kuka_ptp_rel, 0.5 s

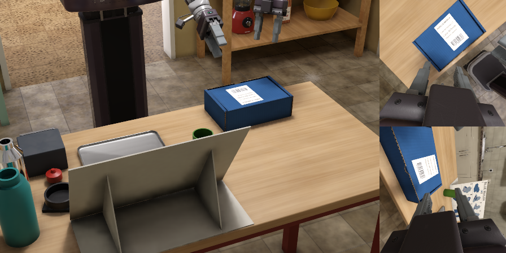R joints -58 45 39 65 78 -48 -126, 492 193 196, 87 2 -50, 50 3 87, 50. L joints 25 39 19 77 31 41 -100, 543 332 227, 26 -26 -93, -78 -63 -4, 50. Torso joints 787. Base. Camera 2003 -511 963, -78 31 -54, 38 93 -2

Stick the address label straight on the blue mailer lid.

END
